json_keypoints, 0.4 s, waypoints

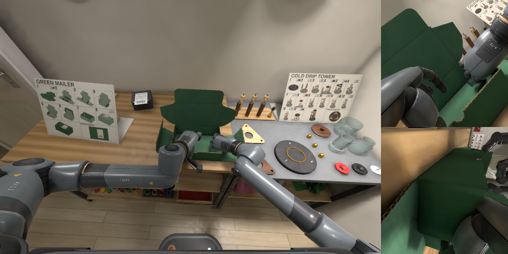R 569 -142 840, 85 -6 -53, 8 100 2, 0, tips 15 33 108, 24 47 107, 6 45 63, -14 43 56. L 485 -14 897, 29 -12 -95, -89 34 -31, 40, tips 17 -8 118, 27 -86 119, 6 -44 75, -13 -40 67. Base. Head 0 49. Camera 127 0 1434, 66 0 -75, 0 -100 0
{"right": {"points": [467.9, -134.3, 903.4, 568.6, -151.6, 839.7, 570.3, -131.7, 840.1], "thumb": [14.6, 32.7, 108.0], "index": [24.0, 47.1, 106.6], "middle": [5.6, 44.8, 62.6], "ring": [-13.6, 43.0, 56.0]}, "left": {"points": [450.4, -0.3, 1011.2, 458.5, -4.3, 887.8, 511.7, -24.5, 906.5], "thumb": [17.5, -8.4, 117.8], "index": [27.3, -85.8, 119.1], "middle": [5.6, -43.8, 74.8], "ring": [-13.1, -40.3, 66.7]}, "base": [0.0, 0.0, 0.000], "head": [0.000, 0.850]}

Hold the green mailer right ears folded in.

{"right": {"points": [465.1, -135.7, 890.6, 568.1, -153.2, 830.6, 569.7, -133.2, 830.9], "thumb": [20.5, 52.7, 97.0], "index": [23.0, 35.1, 97.6], "middle": [5.6, 44.6, 63.0], "ring": [-13.5, 43.1, 55.9]}, "left": {"points": [432.7, 110.8, 1058.3, 448.7, 91.8, 936.9, 486.7, 51.8, 963.7], "thumb": [17.5, -7.1, 117.8], "index": [27.4, -86.0, 119.1], "middle": [5.6, -43.8, 74.9], "ring": [-13.1, -40.3, 66.4]}, "base": [-0.1, 0.0, 0.000]}
